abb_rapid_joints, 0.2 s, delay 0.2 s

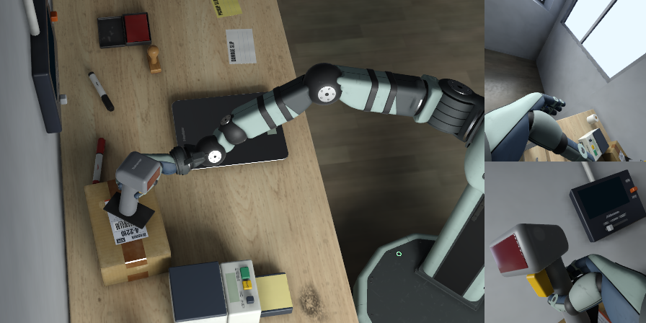R joints 119 54 -2 56 -19 28 44, 637 -679 1128, 98 6 -17, 9 -98 17, 29, tips 12 18 104, 17 59 105, 3 59 105, -11 59 102. L joints 141 47 92 134 62 7 84, 430 32 1319, 36 -91 -19, -80 -41 44, 81, tips 13 10 103, 18 -89 104, 3 -89 105, -11 -90 102. Torso joints 781. Camera 1269 -31 2644, -47 -27 -84, -58 81 6
T_ROB_R: MoveAbsJ [118.8,54.3,-2.0,55.7,-18.9,28.1,44.2], vmax, fine, tool0;
T_ROB_R: g_MoveTo 28.9;
T_ROB_R: Set_thumb [12.4,17.6,104.4];
T_ROB_R: Set_index [17.2,59.1,104.8];
T_ROB_R: Set_middle [2.8,59.2,105.0];
T_ROB_R: Set_ring [-10.9,58.5,102.3];
T_ROB_L: MoveAbsJ [141.0,47.1,92.5,134.4,62.2,6.8,83.7], vmax, fine, tool0;
T_ROB_L: g_MoveTo 80.6;
T_ROB_L: Set_thumb [12.6,10.3,103.3];
T_ROB_L: Set_index [17.8,-89.0,104.3];
T_ROB_L: Set_middle [3.4,-89.5,105.3];
T_ROB_L: Set_ring [-10.6,-90.1,102.1];
Set_torso [780.7];

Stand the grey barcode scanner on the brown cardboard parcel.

T_ROB_R: MoveAbsJ [112.9,53.4,1.2,49.2,-17.8,26.0,47.4], vmax, fine, tool0;
T_ROB_R: g_MoveTo 14.3;
T_ROB_R: Set_thumb [12.5,40.6,97.5];
T_ROB_R: Set_index [16.8,48.9,101.9];
T_ROB_R: Set_middle [3.4,51.4,102.7];
T_ROB_R: Set_ring [-10.7,54.8,101.6];
T_ROB_L: MoveAbsJ [141.0,47.3,92.5,134.5,62.2,6.7,83.8], vmax, fine, tool0;
